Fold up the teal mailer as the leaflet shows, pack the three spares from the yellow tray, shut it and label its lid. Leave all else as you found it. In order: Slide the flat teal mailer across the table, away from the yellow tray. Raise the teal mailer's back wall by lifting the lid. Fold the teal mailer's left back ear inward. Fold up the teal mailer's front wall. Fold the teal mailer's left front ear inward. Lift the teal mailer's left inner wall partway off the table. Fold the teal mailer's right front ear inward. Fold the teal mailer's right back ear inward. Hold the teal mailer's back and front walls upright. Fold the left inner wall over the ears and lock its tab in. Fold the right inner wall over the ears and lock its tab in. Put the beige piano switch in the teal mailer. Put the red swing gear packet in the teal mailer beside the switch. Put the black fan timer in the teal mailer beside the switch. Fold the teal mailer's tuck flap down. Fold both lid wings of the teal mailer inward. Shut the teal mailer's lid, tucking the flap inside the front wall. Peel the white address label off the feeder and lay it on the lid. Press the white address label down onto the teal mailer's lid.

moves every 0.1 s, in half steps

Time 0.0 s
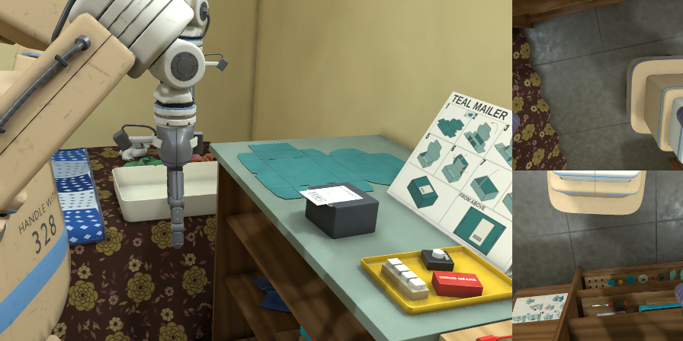C520 R474590444500600500480500598126t500426646i500574647e471512388 L465580554500600500520500402126t500575646i500426647e411505540

R498498498 L498496498
Rt500498499i500503499
Rt500490494i500510495
Rt500481488i500520489
Rt500477483i500524484
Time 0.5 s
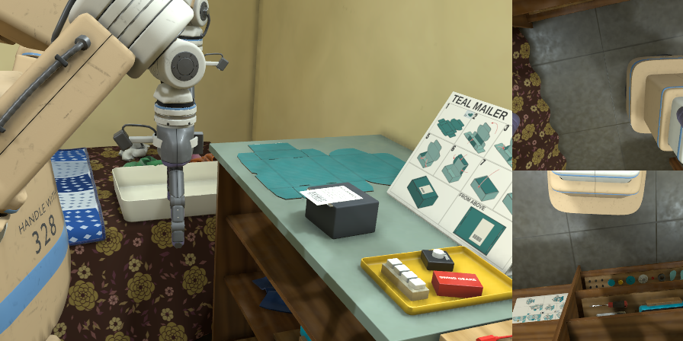C520 R474590444500600500480500598126t500412638i500587640e471512388 L465580554500600500520500402126t500575646i500426647e411505540

Rt500482486i500520486
Rt500491491
Ri500505496
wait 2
Lt500502499i500498499
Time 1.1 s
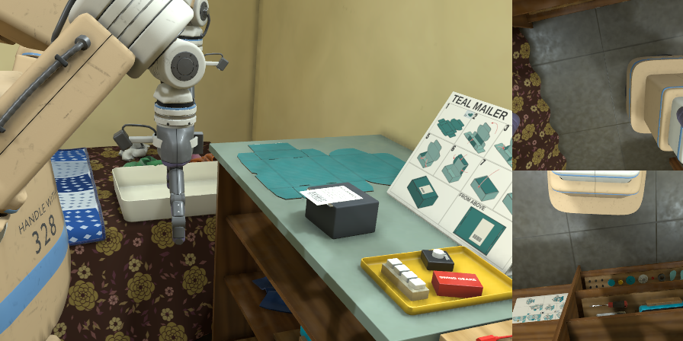C520 R474590444500600500480500598126t500399627i500602629e471512388 L465580554500600500520500402126t500575646i500426647e411505540

Lt500510494i500490495
Lt500519488i500480489
Lt500523483i500476484
Lt500518485i500481486
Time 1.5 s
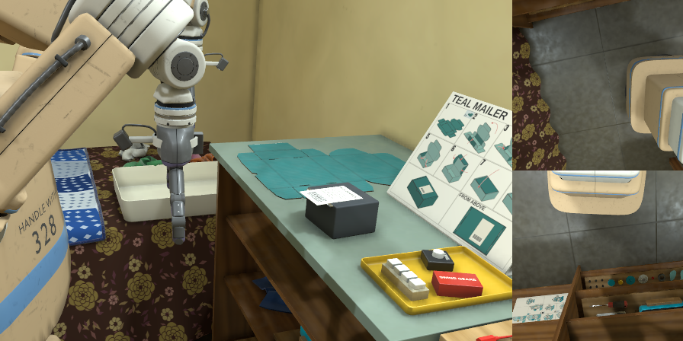C520 R474590444500600500480500598126t500399627i500602629e471512388 L465580554500600500520500402126t500596632i500405635e411505540

Lt500509491
Lt500503497
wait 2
R498494498 L498492498
R498482498e509498505 L498482498e501478490
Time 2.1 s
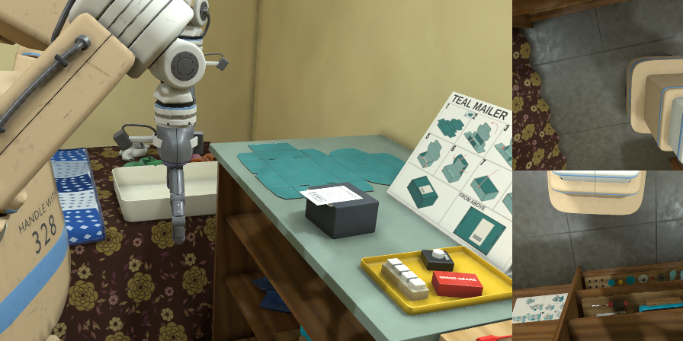C520 R474589444500600500480500598126t500399627i500602629e471511388 L466579554500600500520500402126t500602626i500400630e411505539

R497468496e515490508 L497468496e500460488
R497456496e513478510 L497454496e501454492
R498446498e505470509 L496444497e505454495
R498444498e501466510 L498442498e505454495
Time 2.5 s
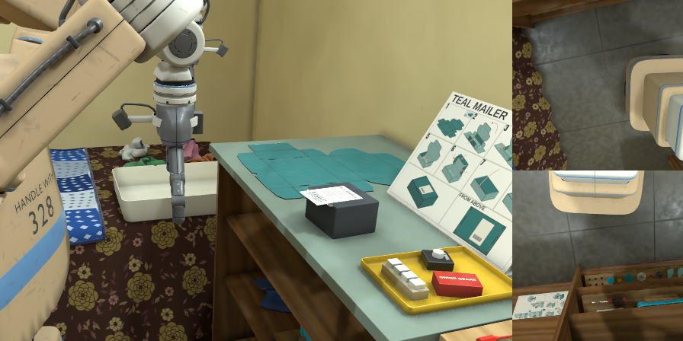C520 R474580444500600500480500598126t500399627i500602629e473507389 L465570554500600500520500402126t500602626i500400630e410496537

R498452498e501468508 L498450498e504458499
R498458498e501468506 L499458496e506462501
R498456498e497464504 L500456498e504460501
R499458496e497462504 L498456498e504460501
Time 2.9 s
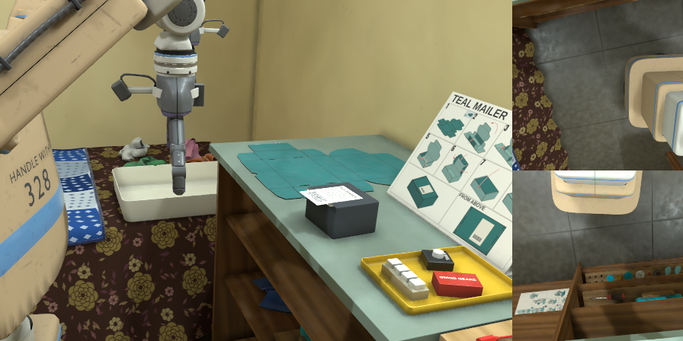C520 R474571444500600500480500598126t500399627i500602629e473499390 L465561554500600500520500402126t500602626i500400630e410486537

R497458496e498460502 L498456498e504460501
R496456497e498460502 L499456496e504460501
R498456498e497460504 L499456496e506460501
R498462498e500462502 L498460498e505462505
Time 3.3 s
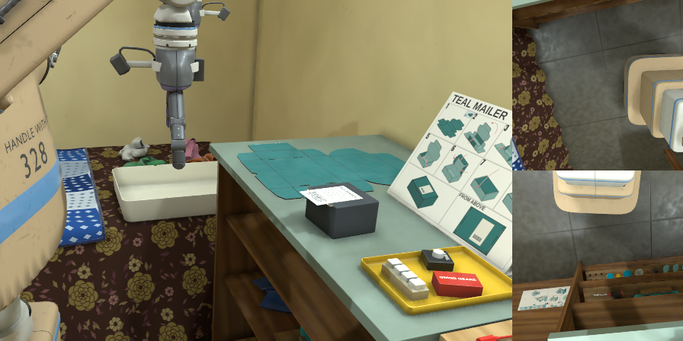C520 R474562444500600500480500598126t500399627i500602629e473490390 L465552554500600500520500402126t500602626i500400630e411477537

R499472496e504468503 L498470498e503468508
R499484496e504484503 L498484498e503482506
Re500496502
R498498498
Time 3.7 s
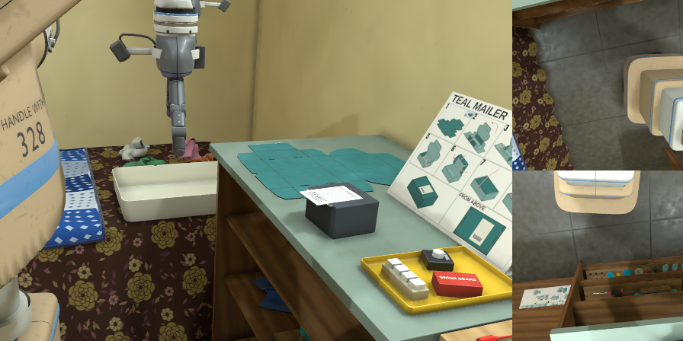C520 R474558444500600500480500598126t500399627i500602629e474486390 L465548554500600500520500402126t500602626i500400630e411473538

hold
hold
R539508483512496485500e518492458 Lt500496503i500504503
R579522468523492475500e539494418 Lt500488510i500513508
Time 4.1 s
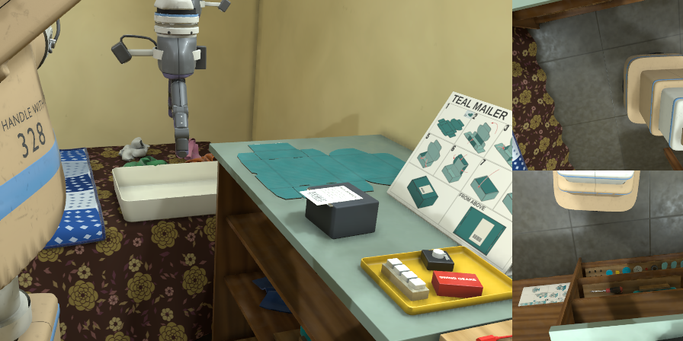C520 R478559443504600503479498598126t500399627i500602629e475485387 L465548554500600500520500402126t500601627i500400630e411473538

R594534458523492475500e547510415
R594542460519494476500e545526433 Lt500488510i500511507
R591546468515494478500 Lt500488509i500512508
R589548469513494478500 Lt500487508i500512508
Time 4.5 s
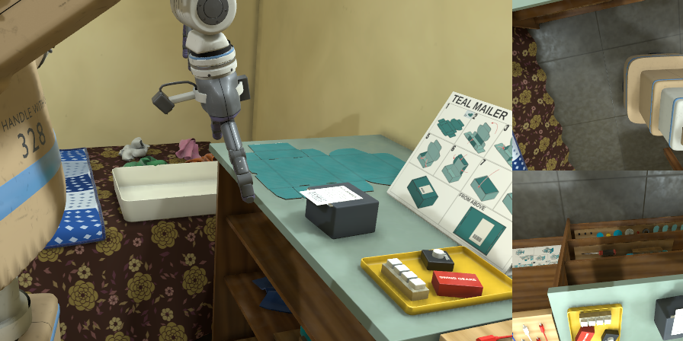C520 R499568435520596518472488595126t500399627i500602629e485489371 L466548554500600500520500402126t500586640i500415640e411473538

R591548466511496477500 Lt500487506i500512507
R591548466509498477500 Lt500490504i500513504
R589546465509498475500 Lt500493502i500513502
R591546466509496475500e521542460 Li500513501
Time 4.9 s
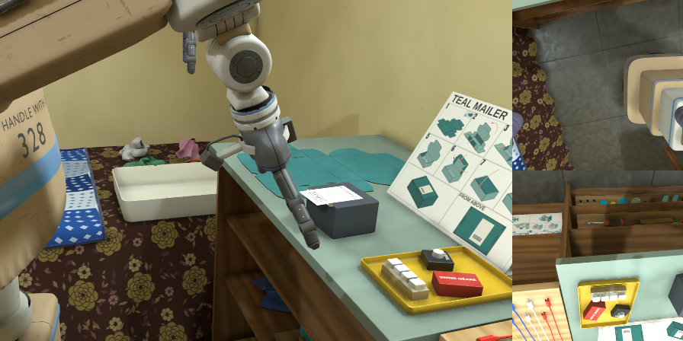C520 R519579429535590525468486594126t500399627i500602629e491499360 L466548554500600500520500402124t500572646i500431647e410473538

R593548466508498473500 Lt500496500i500512500
R595546466506498472500 Lt500492500i500511500
R591544466506498472500 Lt500490500i500511500
R589542467506500472500 Lt500490500i500511500
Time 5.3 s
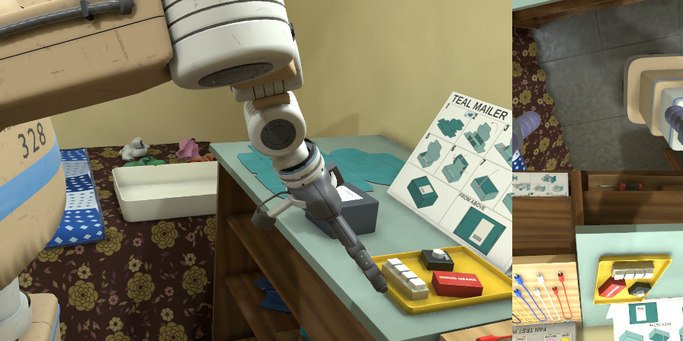C520 R539590422550581530463489592126t500399627i500602629e495509352 L466548554500600500520500402101t500563647i500445647e410473538

R555526479505500480500 Lt500492500i500511500
R517506492501500492500 Lt500493500i500511500
Lt500493500i500511500
R498496500 Lt500492500i500512500
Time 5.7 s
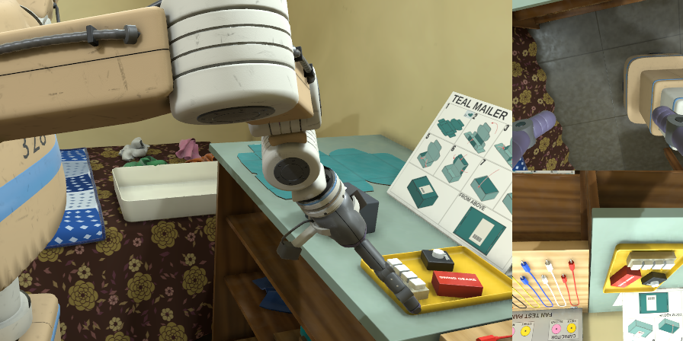C520 R547593419557577531463491592126t500399627i500602629e496514350 L466548554500600500520500402080t500554647i500457647e410473538

Lt500491500i500512500
Lt500491500i500512500
R499496496 L499496494t500491500i500505500
L497494494t500491500i500506500
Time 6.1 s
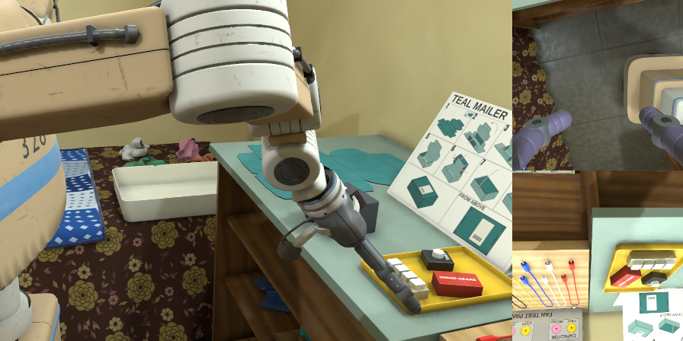C520 R547593419557576530463491592126t500399627i500602629e496514350 L466548554500600500520500402054t500542647i500471647e410473538

Lt500488500
Lt500488500
R498496498 Lt500495499i500508498
Lt500497500i500500499
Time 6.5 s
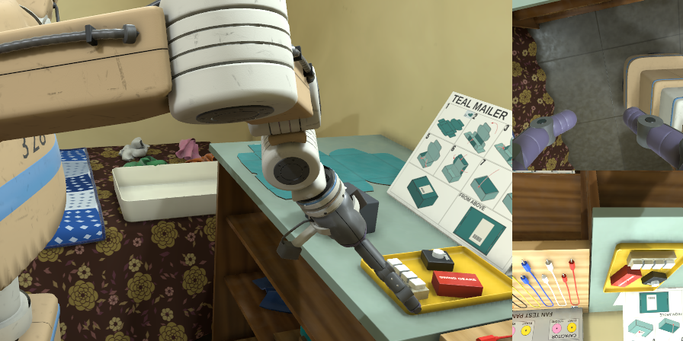C520 R547593419557576530463491592126t500399627i500602629e496514350 L465548554500600500520500402036t500529646i500476647e410473538

Lt500497500i500499500
L496496501500496498500t500497500
L493494507501488494500
L488492517499480490500
